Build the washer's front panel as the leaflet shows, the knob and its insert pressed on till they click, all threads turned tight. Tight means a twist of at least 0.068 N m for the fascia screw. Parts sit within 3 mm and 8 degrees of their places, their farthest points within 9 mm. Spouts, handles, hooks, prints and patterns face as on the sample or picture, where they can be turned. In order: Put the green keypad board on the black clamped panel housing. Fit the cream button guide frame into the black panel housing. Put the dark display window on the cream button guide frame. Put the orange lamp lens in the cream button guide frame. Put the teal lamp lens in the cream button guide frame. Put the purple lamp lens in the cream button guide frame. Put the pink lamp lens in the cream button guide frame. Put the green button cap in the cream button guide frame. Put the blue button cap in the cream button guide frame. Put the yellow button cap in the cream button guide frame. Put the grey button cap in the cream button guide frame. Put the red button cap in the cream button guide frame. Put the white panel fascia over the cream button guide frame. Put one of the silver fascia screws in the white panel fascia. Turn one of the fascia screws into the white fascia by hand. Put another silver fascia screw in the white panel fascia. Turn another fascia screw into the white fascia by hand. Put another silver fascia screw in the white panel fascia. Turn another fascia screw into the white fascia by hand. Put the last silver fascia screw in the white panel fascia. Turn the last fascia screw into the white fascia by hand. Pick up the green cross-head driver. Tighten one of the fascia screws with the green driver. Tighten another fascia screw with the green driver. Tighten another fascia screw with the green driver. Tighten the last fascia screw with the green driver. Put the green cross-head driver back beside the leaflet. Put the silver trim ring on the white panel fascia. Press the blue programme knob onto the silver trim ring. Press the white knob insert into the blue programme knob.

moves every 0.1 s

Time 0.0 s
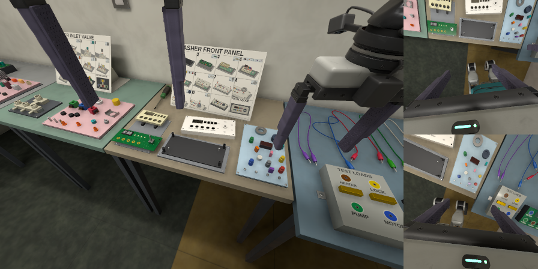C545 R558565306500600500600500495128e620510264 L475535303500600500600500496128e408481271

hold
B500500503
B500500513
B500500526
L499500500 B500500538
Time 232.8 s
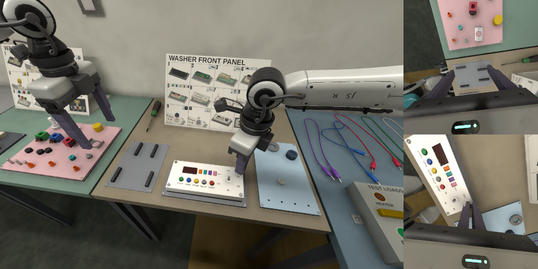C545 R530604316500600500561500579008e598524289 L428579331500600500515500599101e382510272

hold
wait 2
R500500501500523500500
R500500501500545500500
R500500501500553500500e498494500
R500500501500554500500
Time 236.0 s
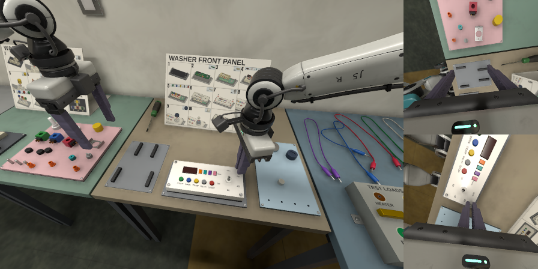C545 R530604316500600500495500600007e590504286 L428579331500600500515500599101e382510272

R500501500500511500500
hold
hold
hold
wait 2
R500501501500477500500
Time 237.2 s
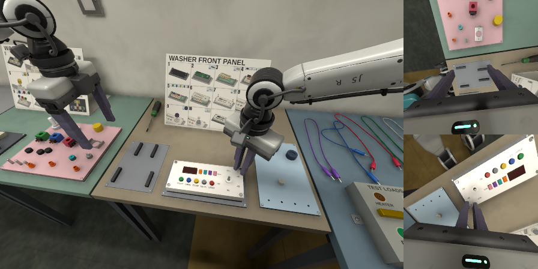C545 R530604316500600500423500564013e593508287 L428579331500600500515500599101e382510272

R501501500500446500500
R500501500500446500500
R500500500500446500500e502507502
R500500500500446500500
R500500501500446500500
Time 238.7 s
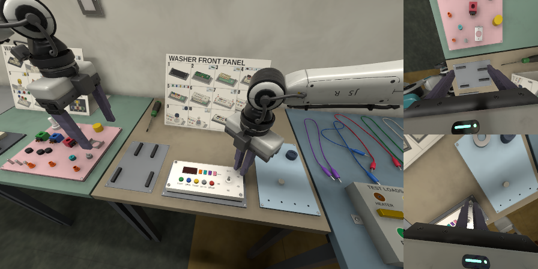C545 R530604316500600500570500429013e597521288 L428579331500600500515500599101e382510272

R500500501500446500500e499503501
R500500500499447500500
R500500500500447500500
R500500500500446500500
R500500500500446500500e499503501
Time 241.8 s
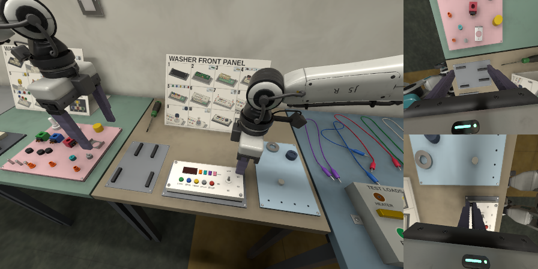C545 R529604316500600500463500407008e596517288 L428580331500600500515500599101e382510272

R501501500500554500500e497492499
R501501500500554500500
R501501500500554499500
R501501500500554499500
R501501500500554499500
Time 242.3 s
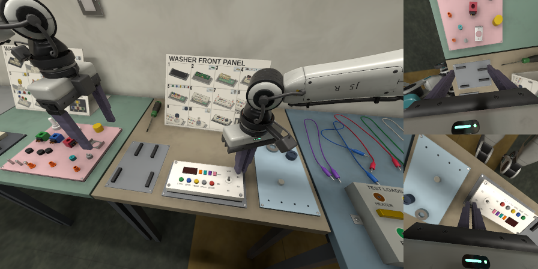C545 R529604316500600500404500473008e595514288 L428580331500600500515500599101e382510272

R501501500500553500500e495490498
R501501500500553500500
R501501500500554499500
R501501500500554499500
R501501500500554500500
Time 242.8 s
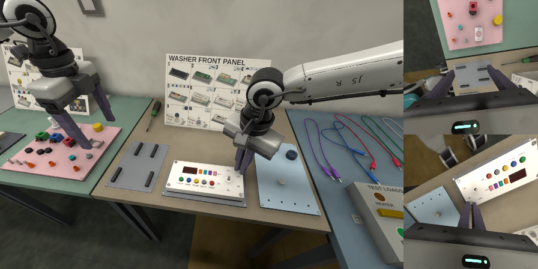C545 R530604316500600500433500574008e593509287 L428579331500600500515500599101e382510272

R501501500500554500500e493489498
R500501500500554500500
R500501500500550500510
R500501500500531500506
R500501500500511500500
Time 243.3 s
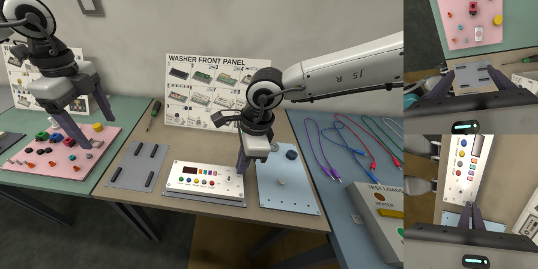C545 R530604316500600500505500600015e590504286 L428579331500600500515500599101e382510272

R500501500500502500500
R500501500
hold
hold
R500501500500477500500
R500501500500454500500
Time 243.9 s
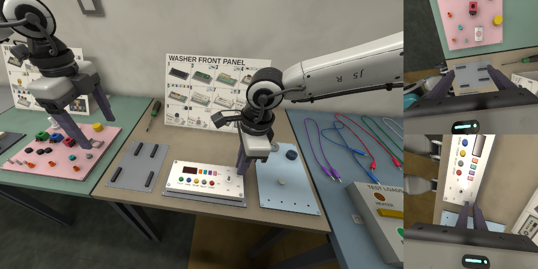C545 R530604316500600500493500600014e590504286 L428579331500600500515500599101e382510272

R500501500500446500500
R499501500500445500500
R500501500500445500500e504508502
R500501500500446500500
R500501500500446500500
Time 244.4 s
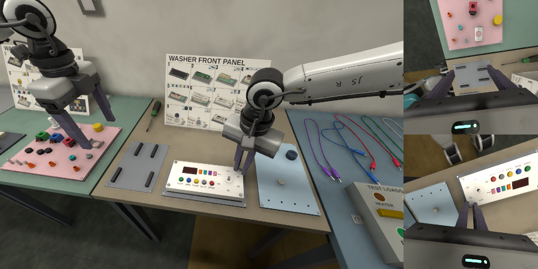C545 R530604316500600500412500547014e593510287 L428579331500600500515500599101e382510272

R500501500500446500500
R500500500500446500500
R501500500500446500500e502506501
R500501501500446500500
R500500500500446500500
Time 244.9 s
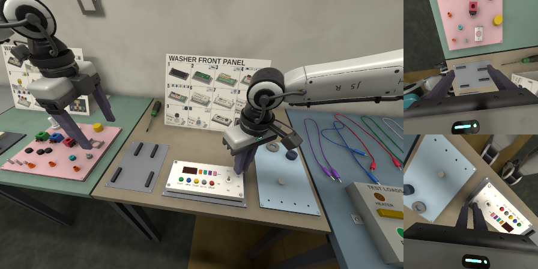C545 R530604317500600500414500449014e595514288 L428579331500600500515500599101e382510272

R500500499500446500500
R500500500500446500500
R500500500500447500500e501505501
R500500501500447500500
R500500500500446500500
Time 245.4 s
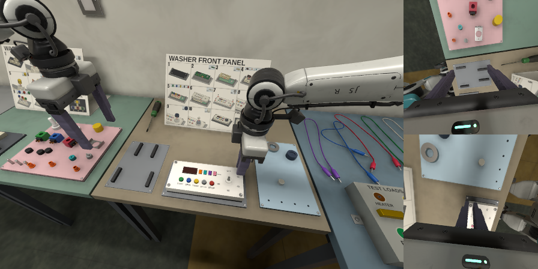C545 R530604316500600500497500400014e597518288 L428579331500600500515500599101e382510272

R500500500500446500500e502504500
R500500500500446500500
R500500500500446500500
R500500500500446500500
R500500500500446500500e499503501
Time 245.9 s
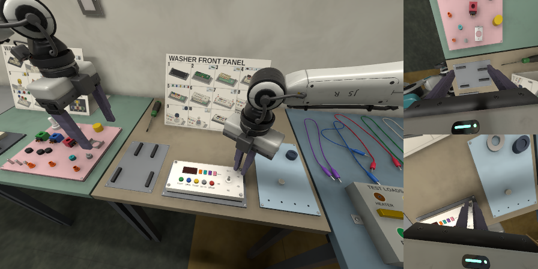C545 R530604316500600500583500445014e598522288 L428579331500600500515500599101e382510272

R500500500500446499500
R500500500500446500500
R500500500500446500500
R500500500500447500500e499503501
R500500500500447499500
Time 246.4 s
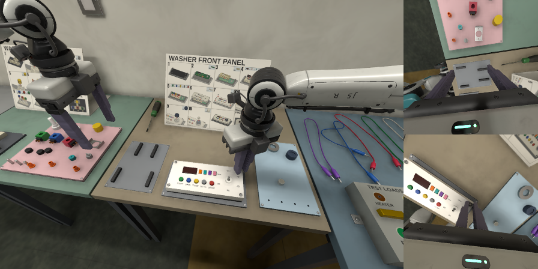C545 R530604316500600500591500542014e598524289 L428579331500600500515500599101e382510272

R500500500500450500500
R500500500500468500500
R500500500
R499500500500498500500
R500500500500500500487
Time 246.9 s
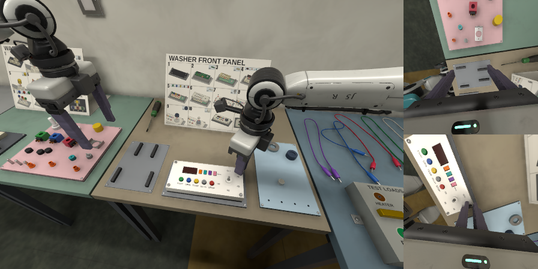C545 R530604316500600500561500579014e598525289 L428579331500600500515500599101e382510272

hold
hold
hold
hold
hold
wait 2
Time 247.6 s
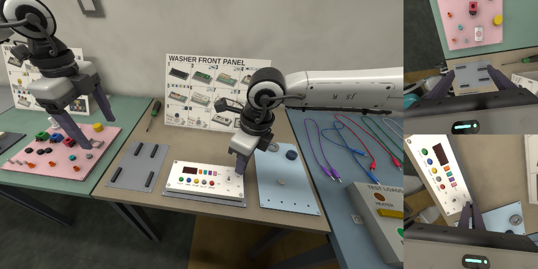C545 R530604316500600500561500579008e599525289 L428579331500600500515500599101e382510272

R500500500500523500500
R500500500500545500500e498494500
R500500500500553500500
R500500501500553500500
R501500501500554500500
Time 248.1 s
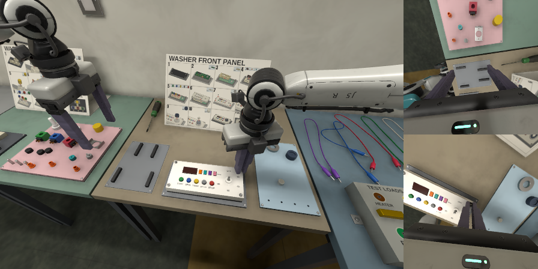C545 R529604316500600500600500508008e598523289 L428579331500600500515500599101e382510272

R501500501500554500500e497494500
R501500501500554500500
R501500501500554500500
R501500501500554500500
R501500501500554499500e497493500
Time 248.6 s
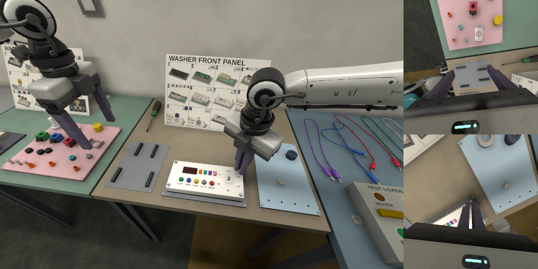C545 R529604316500600500567500426008e598521288 L428579331500600500515500599101e382510272

R501501500500554499500
R501501500501554499500
R501501500501554500500e498493499
R501501500500553500500
R501501500500553500500
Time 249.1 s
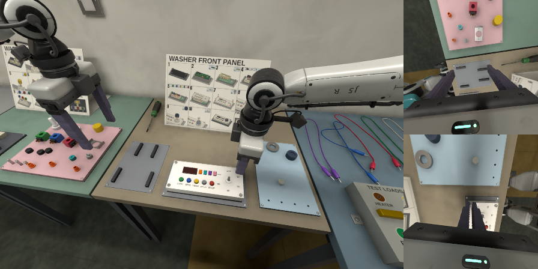C545 R529604316500600500463500407008e597518288 L428579331500600500515500599101e382510272

R501501500500554500500e497492499
R501501500500554500500
R501501500500554500500
R501501500500554500500
R501501500500554500500e495491499
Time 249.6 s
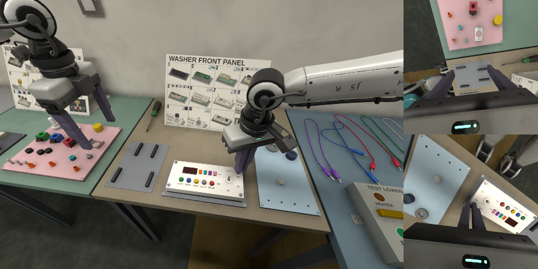C545 R529604316500600500402500482008e595514288 L428579331500600500515500599101e382510272

R501501500500554499500
R501501500499554499500
R501501500500554500500
R501501500500554500500
R501501500500553500500e493489498
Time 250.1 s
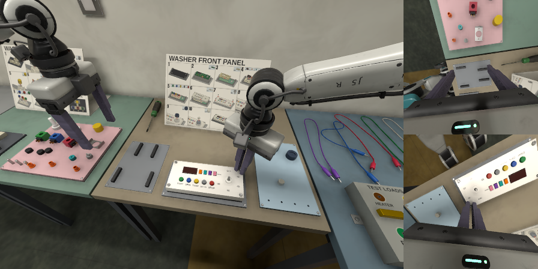C545 R529604316500600500433500574008e593510287 L428579331500600500515500599101e382510272

R500501500500553500500
R500501500500554499500
R500501500500551500500
R500501500500532500500
hold
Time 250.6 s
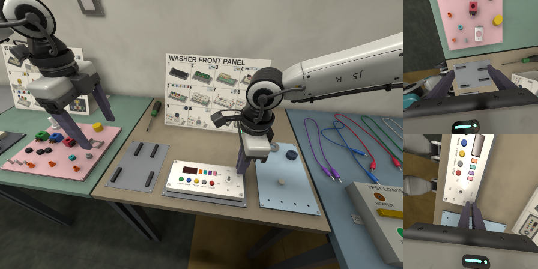C545 R530604316500600500505500600008e590504286 L428579331500600500515500599101e382510272

hold
hold
R500501500500500500510
R500501500500500500506
hold
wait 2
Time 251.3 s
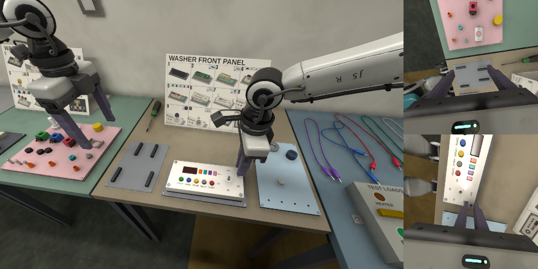C545 R530604316500600500506500600017e590504286 L428579331500600500515500599101e382510272

R500501501
R500498501
R500493501
R499483500
R500473500
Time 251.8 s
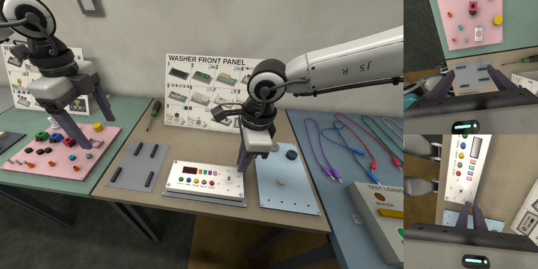C545 R530599316500600500505500600013e591503285 L428579331500600500515500599101e382510272

R500470500
R500472500
R500479499
R500486500
R500493500
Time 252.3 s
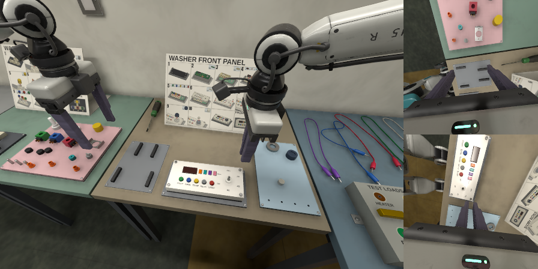C545 R530587316500600500505500600013e592498281 L428579331500600500515500599101e382510272

hold
hold
hold
B500500497
B500500486
B500500470
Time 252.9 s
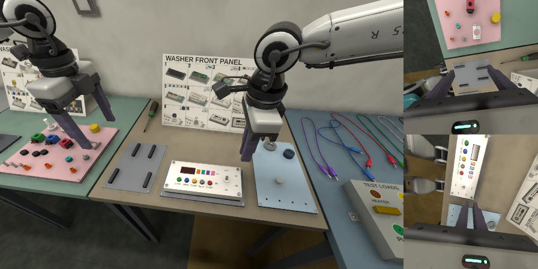C545 R530587316500600500505500600013e592498282 L428579331500600500515500599101e382510271

L501500501 B500500456
R501500500 L502500501 B500500444
R501500500 B500500435
B500500430
B500500429
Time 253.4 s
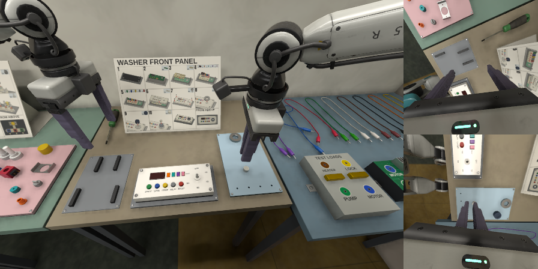C545 R530587316500600500505500600013e590498283 L428579332500600500515500599101e381510269

B500500432
B500500438
B500500447
B500500458
B500500473
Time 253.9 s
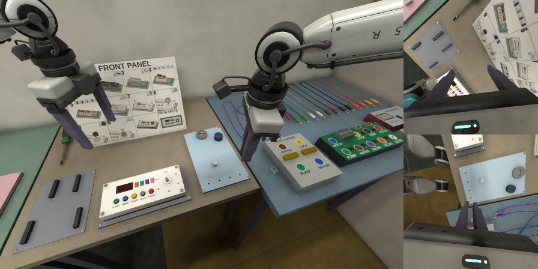C545 R530587316500600500505500600013e592498282 L428579332500600500515500599101e382510271

L499500500 B500500488
R498500500 L498500499
hold
hold
hold
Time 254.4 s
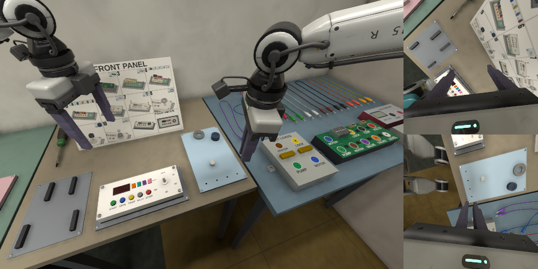C545 R529587316500600500505500600013e592498281 L428579331500600500515500599101e382510272

L495500502500495500460
L488500504499489500460
L479500507499479499460
L471500509499471499460
L464500510499466499473
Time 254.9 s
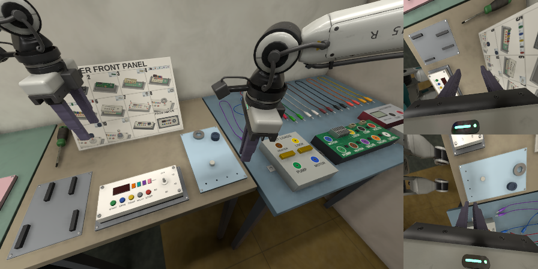C545 R529587316500600500505500600013e592498281 L418579335501600499479502598061e380511271

L462500511499464499500
L461500511499463499500e496502495
L461500511499463499500e495507496
L461500512500463498500
L461501512500463498500
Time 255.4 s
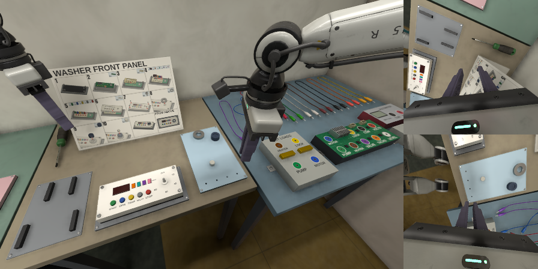C545 R529587316500600500505500600013e592498281 L396579341506600499421505560046e377515268

L462500513500464499500
L463500514501464499500
L464500516501463499500
L465502518501463499500
L471506520502463500500
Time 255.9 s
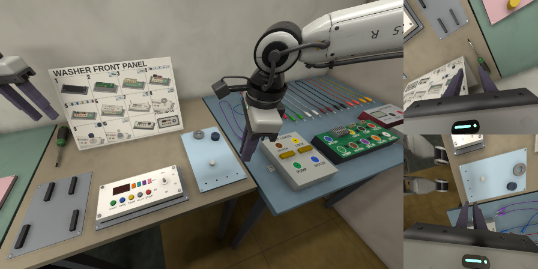C545 R529587316500600500505500600013e592498281 L378579349508600504400508502046e378517271

L476513519502465500500
L480524516501474500500
L484533512501485500500
L490535508501494500500
L495530504
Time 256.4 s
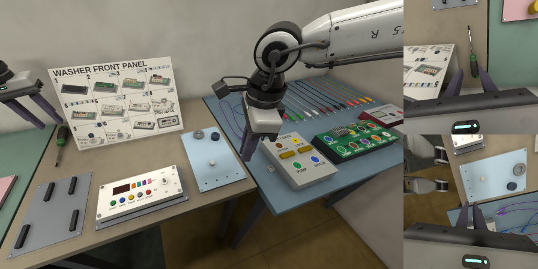C545 R529587316500600500505500600013e592498281 L368593356506599509408509462046e381523277

L498521501
L499513500
L500506500
hold
hold
L500500500500499500500
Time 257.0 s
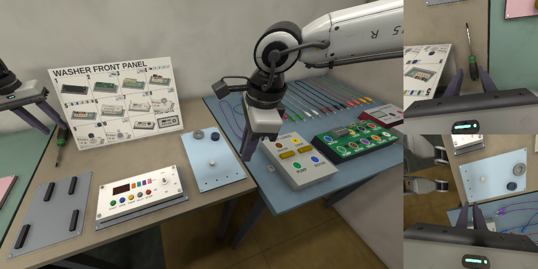C545 R529587316500600500505500600013e592498281 L368599356506599509408509462046e381526277

hold
hold
L499504496
L499509492500499500500
L499514491
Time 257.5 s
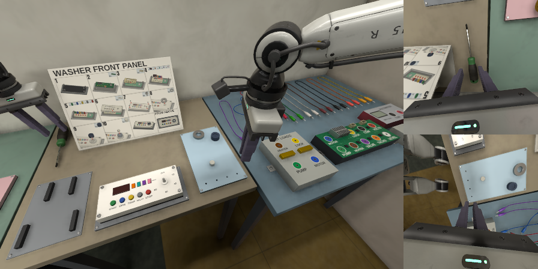C545 R529587316500600500505500600013e592498281 L367601355506599509408509461046e379526275

L500517494500499500500
L500519497
L500518500
L501514501
L501510501500500500460
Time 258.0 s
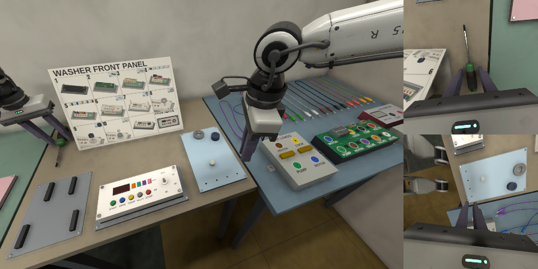C545 R529587316500600500505500600013e592498281 L368611353506599509409509460046e378530275

L500505501500500500460
L500502500500500500460
hold
L500499500500500500464
hold
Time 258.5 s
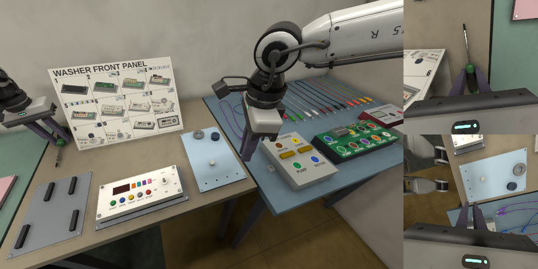C545 R529587316500600500505500600013e592498281 L368612353506599509409509460029e378530275

R500500500500499500533 L500498501
R499498500500496499500 L501492500
R499496500500491498500 L501483500
R498493500500482496500 L500469500
R496491500501474494500 L501457498
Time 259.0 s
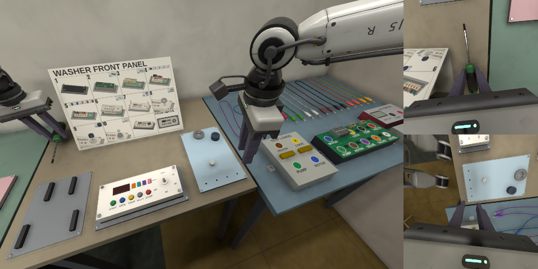C545 R529585316503600500490500600045e590497282 L368604353506599509409509460029e378528274

R495489500502470493500 L506454489501502501500
R495488501503469492500 L511458478502506501500
R495488502504469493500 L516469467504515502500
R494488502504469494500 L520481460507523503500
R494488502505469494500 L527488459508525502500
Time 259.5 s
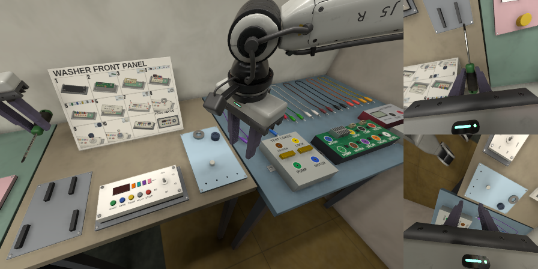C545 R526579317514598511437500578046e585495282 L374585340504599516402507480029e368525255

R493488502506468495500 L534492461508525501500
R493488503507467495500e502492494 L542493468509526500500
R492487504507467496500e506493492 L548493474509526499500
R491487503507468497500 L552493481508526499500
R491487503508468498500 L557493487508525498500
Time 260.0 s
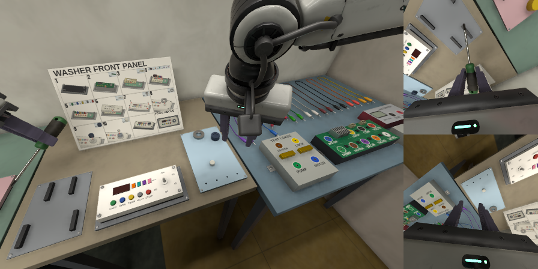C545 R522573319510595529405500532046e587492279 L394581325512595528403505524029e363536237

R490487502508467500500 L561493492508525496500
R489487501507467501500 L564493495508526496500
R489488501507467501500 L566493498508526495500
R489488501508467502500e526511491 L568492500508525494500e504482518
R488487500508467503500e528514490 L568492500507525493500
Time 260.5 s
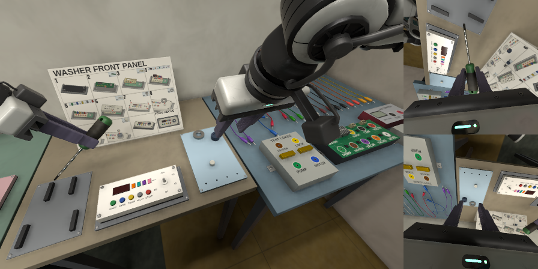C545 R516565319484589543406500465046e600496275 L432577322534588532428503569029e363531242

R488487499507467504500e528519491 L568491499507526492500
R488487499506467505500 L567492497506526492500
R488487498506467506500 L566491496505525491500
R488486497505467506500 L564491494504524491500
R488486497504467507500 L560492492504524491500
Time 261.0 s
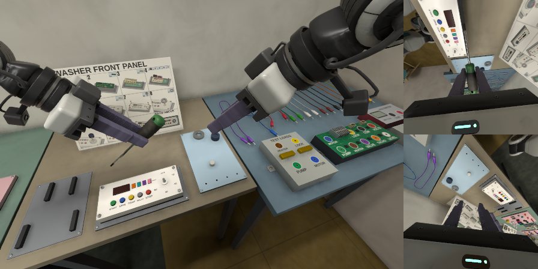C545 R509558318451581533444500417046e613509271 L467572319559579519468501595029e370521259

R489487496503468507500 L551493491503521491500e518493531
R490488495503469507500 L541494491502517492500e516495525
R491489494502473507500 L528496493501512495500
R493491495501478506500 L517497496500507497500
R495494497501484504500 L508498498500503498500
